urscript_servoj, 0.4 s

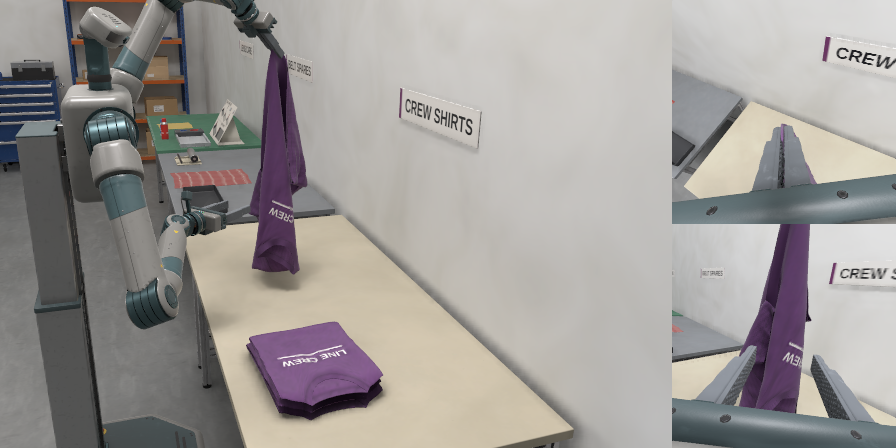R joints 8 41 -66 143 -47 -41 -115, 414 -12 1149, 77 64 0, 64 -77 0, 78. L joints 152 19 -115 101 -80 92 100, 601 160 1602, 61 40 -68, 56 -83 1, 3. Torso joints 911. Base. Camera 111 -1885 1750, 30 89 -33, 95 -32 1
servoj([0.1340, 0.7127, -1.1582, 2.4963, -0.8255, -0.7102, -2.0085]) # right
rq_move(100) # right
servoj([2.6500, 0.3395, -2.0131, 1.7586, -1.4011, 1.6057, 1.7532]) # left
rq_move(249) # left
set_torso([0.911])
set_base([0.000, 0.000, 0.0000])

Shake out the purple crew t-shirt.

rq_move(246) # left
set_base([0.000, 0.000, 0.0004])
